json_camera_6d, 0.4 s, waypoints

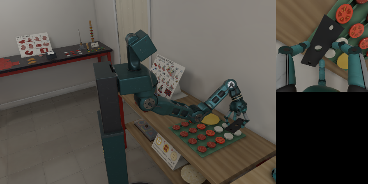R 590 185 1331, 5 88 47, -64 -33 69, 70, tips 0 -47 152, 36 21 152, -36 21 152. Base. Camera 906, -5 -89 -46
{"arm": {"position": [0.590, 0.185, 1.331], "rotation": [-0.767, 0.332, -0.549, -0.640, -0.333, 0.693], "gripper": 0.070, "thumb": [0.000, -0.047, 0.152], "index": [0.036, 0.021, 0.152], "middle": [-0.036, 0.021, 0.152]}, "base": [0.000, 0.000, 0.000]}

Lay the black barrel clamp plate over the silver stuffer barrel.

{"arm": {"position": [0.534, 0.094, 1.398], "rotation": [-0.376, 0.461, -0.804, -0.922, -0.100, 0.374], "gripper": 0.055, "thumb": [0.000, -0.037, 0.151], "index": [0.030, 0.017, 0.151], "middle": [-0.031, 0.018, 0.151]}, "base": [0.000, 0.000, 0.000]}
